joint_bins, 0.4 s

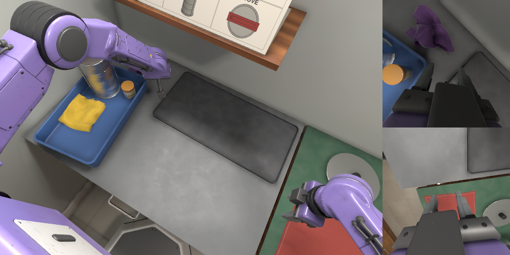R joints 98 67 63 111 -68 -79 -30, 455 -288 152, -1 8 -100, 100 9 0, 46. L joints 106 6 4 71 -56 -26 94, 653 323 83, 38 28 -88, 60 -80 0, 60. Torso joints 833. Base. Camera 219 -79 798, 40 22 -89, 55 -84 4

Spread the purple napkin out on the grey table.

128 128 128 128 128 128 128 125 115 137 138 103 138 117 111 162 128 128 128 128
